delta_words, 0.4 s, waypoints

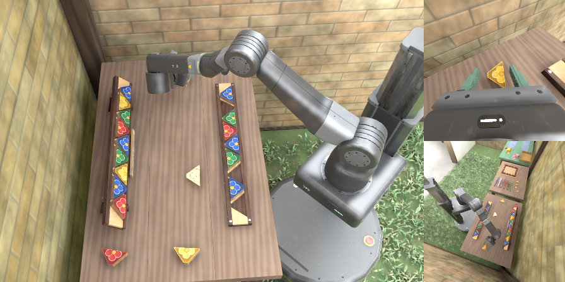R -118 1210 1103, 30 57 76, 93 0 -37, 68. Base. Camera 1264, 0 84 54, 100 0 0

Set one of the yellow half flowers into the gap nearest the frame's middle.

R right 4 down 31 away 9 tipaway 0 B500500500
